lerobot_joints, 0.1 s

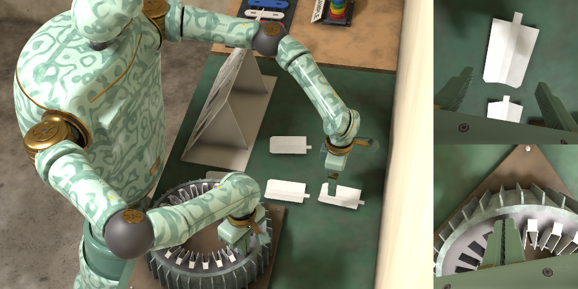R joints 103 36 -114 105 -114 82 -112, 457 -161 113, 1 0 -100, -38 -93 0, 2. L joints 89 18 -107 56 119 -83 65, 595 166 54, 0 -1 -100, 5 -100 1, 82. Torso joints 344. Base. Camera 824 -1023 1448, -30 63 -72, 93 37 -6
{"right_j1.pos": 103.0, "right_j2.pos": 35.6, "right_j3.pos": -113.8, "right_j4.pos": 105.5, "right_j5.pos": -114.0, "right_j6.pos": 81.7, "right_j7.pos": -112.2, "right_grip.pos": 2, "left_j1.pos": 89.3, "left_j2.pos": 18.3, "left_j3.pos": -106.9, "left_j4.pos": 56.3, "left_j5.pos": 119.3, "left_j6.pos": -83.1, "left_j7.pos": 65.0, "left_grip.pos": 74, "t1.pos": 343.6, "forward.pos": 0.0, "left.pos": 0.0, "turn_left.pos": 0.0}

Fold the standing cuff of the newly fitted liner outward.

{"right_j1.pos": 103.7, "right_j2.pos": 35.7, "right_j3.pos": -113.5, "right_j4.pos": 104.1, "right_j5.pos": -112.3, "right_j6.pos": 82.5, "right_j7.pos": -114.6, "right_grip.pos": 5, "left_j1.pos": 89.4, "left_j2.pos": 18.3, "left_j3.pos": -106.9, "left_j4.pos": 56.6, "left_j5.pos": 119.0, "left_j6.pos": -82.8, "left_j7.pos": 65.2, "left_grip.pos": 74, "t1.pos": 343.6, "forward.pos": -0.4, "left.pos": 0.2, "turn_left.pos": 0.0}
